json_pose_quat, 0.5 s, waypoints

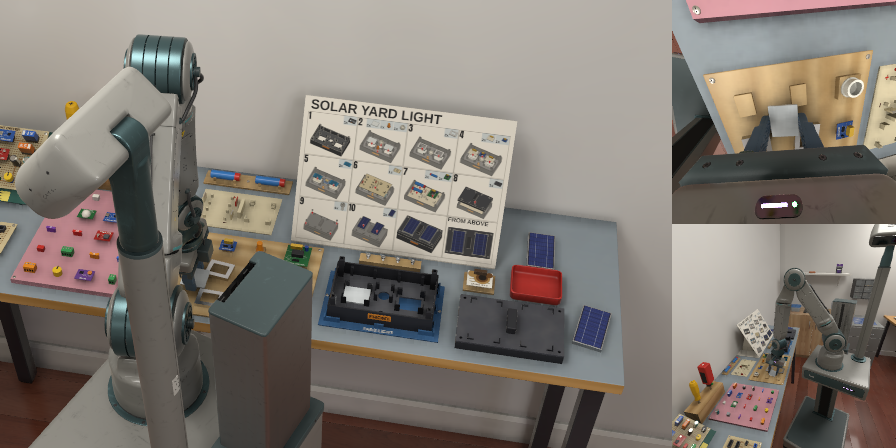R 205 -311 18, 5 -18 -98, 27 -94 19, 39. Base. Camera -643 791 1453, 32 -65 -69, -88 -47 3
{"arm": {"position": [0.205, -0.311, 0.018], "rotation": [0.095, 0.986, 0.136, 0.012], "gripper": 0.039}, "base": [0.000, 0.000, 0.000]}

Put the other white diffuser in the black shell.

{"arm": {"position": [0.201, -0.305, 0.053], "rotation": [0.097, 0.986, 0.136, 0.013], "gripper": 0.034}}
